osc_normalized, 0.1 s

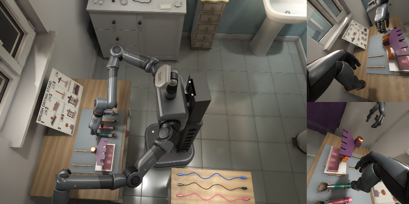R 518 62 185, 0 0 -100, 61 79 0, 39, tips 17 19 124, 26 74 125, 6 74 124, -13 40 67. L 661 374 277, -1 0 -100, -44 90 0, 46, tips 17 -15 124, 26 -78 125, 6 -78 125, -13 -40 66. Base. Camera 204 591 1597, -4 -44 -90, -99 10 -1

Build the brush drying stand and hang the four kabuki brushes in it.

[-0.013, -0.005, -0.061, -0.001, -0.001, 0.111, 0.19, 0.000, 0.000, 0.000, 0.000, 0.000, 0.000, 0.000, 0.000, 0.000, 0.000, 0.000, 0.000, 0.000, 0.000, 0.000, 0.000, 0.000, 0.000, 0.04, 0.000, 0.000, 0.000, 0.000, 0.000, 0.000, 0.000, 0.000, 0.000, 0.000, 0.000, 0.000, 0.000, 0.000, 0.000]
